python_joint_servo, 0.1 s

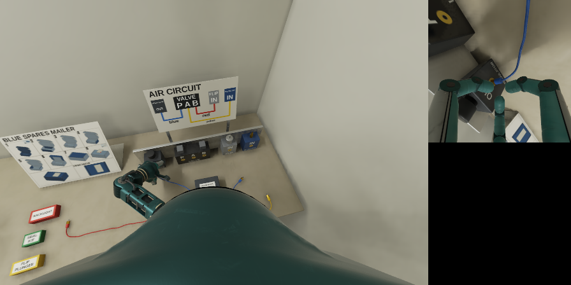R joints -58 17 71 -58 -86 -61, 436 306 877, 45 10 -89, -62 75 -23, 23, tips 0 -20 137, 17 10 136, -17 10 137. Torso joints 792. Base. Camera 99 0 1673, 53 0 -85, -1 -100 0
arm.servo_j([-1.015, 0.300, 1.234, -1.008, -1.503, -1.073])
arm.gripper.move(0.023)
arm.move_thumb(0.000, -0.020, 0.137)
arm.move_index(0.017, 0.010, 0.136)
arm.move_middle(-0.017, 0.010, 0.137)
torso.move(0.792)
base.move(0.000, 0.000, 0.000)

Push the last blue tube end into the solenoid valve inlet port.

arm.servo_j([-0.995, 0.241, 1.477, -0.969, -1.645, -1.232])
arm.gripper.move(0.026)
arm.move_thumb(0.000, -0.021, 0.137)
arm.move_index(0.019, 0.011, 0.137)
arm.move_middle(-0.018, 0.011, 0.137)
